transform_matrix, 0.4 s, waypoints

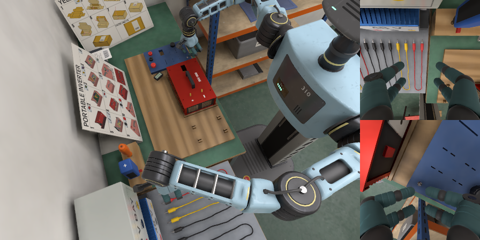R 296 -511 37, 0 0 -100, 52 -85 0, 16, tips 19 -16 109, 19 16 109, -19 16 109, -19 -16 109. L 601 116 182, 0 0 -100, 2 -100 0, 60, tips 19 38 131, 19 -38 131, -19 -38 131, -19 37 131. Base. Camera 563 249 896, -9 -43 -90, -94 33 -6
right matrix: 0.853 0.522 -0.001 0.296 0.522 -0.853 0.001 -0.511 -0.001 -0.002 -1.000 0.037; gripper: 0.016; thumb: 0.019 -0.016 0.109; index: 0.019 0.016 0.109; middle: -0.019 0.016 0.109; ring: -0.019 -0.016 0.109
left matrix: 1.000 0.018 0.001 0.601 0.018 -1.000 0.004 0.116 0.001 -0.004 -1.000 0.182; gripper: 0.060; thumb: 0.019 0.038 0.131; index: 0.019 -0.038 0.131; middle: -0.019 -0.038 0.131; ring: -0.019 0.037 0.131
base: 0.000 0.000 0.000

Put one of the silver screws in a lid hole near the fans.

right matrix: 0.857 0.514 -0.003 0.297 0.514 -0.857 0.002 -0.510 -0.002 -0.003 -1.000 0.016; index: 0.019 0.017 0.109; ring: -0.019 -0.017 0.109
